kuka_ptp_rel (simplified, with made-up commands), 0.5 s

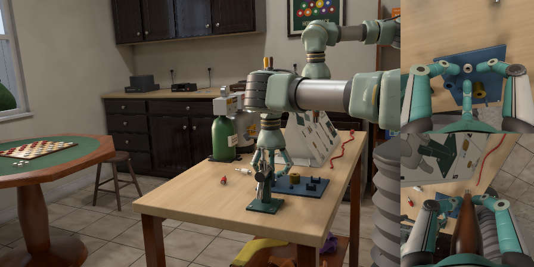R joints 115 41 -107 87 -107 111 -2, 537 -268 213, 0 0 -100, -99 -16 0, 20, tips 0 -17 145, 17 9 145, -15 9 145. L joints 91 0 -104 63 -111 94 -21, 564 -45 31, 0 0 -100, 57 -82 0, 33, tips 0 27 133, 20 -12 133, -21 -12 133. Torso joints 356. Base. Camera -65 847 411, 71 -67 -21, -70 -71 -7

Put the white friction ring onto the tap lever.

R: GRIP(5.2)
L: PTP_REL {A1 -1.75, A2 -0.18, A3 -0.40, A4 -0.29, A5 -0.72, A6 -1.47, A7 0.77}
L: GRIP(32.4)
